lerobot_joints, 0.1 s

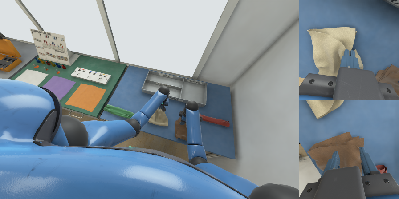R joints -12 6 90 0 -96 -76, 465 -132 67, 0 0 -100, 100 -3 0, 51. L joints -20 20 70 0 -90 29, 529 55 61, 0 0 -100, 17 -99 0, 3. Torso joints 808. Base. Camera 95 20 897, 49 15 -86, 29 -96 0
{"right_j1.pos": -12.2, "right_j2.pos": 6.0, "right_j3.pos": 89.9, "right_j4.pos": 0.0, "right_j5.pos": -96.1, "right_j6.pos": -75.9, "right_grip.pos": 55, "left_j1.pos": -19.8, "left_j2.pos": 19.9, "left_j3.pos": 69.8, "left_j4.pos": -0.2, "left_j5.pos": -89.6, "left_j6.pos": 29.4, "left_grip.pos": 3, "t1.pos": 807.5, "forward.pos": 0.0, "left.pos": 0.0, "turn_left.pos": 0.0}

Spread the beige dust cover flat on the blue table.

{"right_j1.pos": -14.1, "right_j2.pos": 7.4, "right_j3.pos": 87.5, "right_j4.pos": 0.1, "right_j5.pos": -95.0, "right_j6.pos": -73.9, "right_grip.pos": 55, "left_j1.pos": -19.1, "left_j2.pos": 16.8, "left_j3.pos": 76.3, "left_j4.pos": -0.2, "left_j5.pos": -93.0, "left_j6.pos": 32.7, "left_grip.pos": 1, "t1.pos": 807.5, "forward.pos": 0.0, "left.pos": 0.0, "turn_left.pos": 0.0}
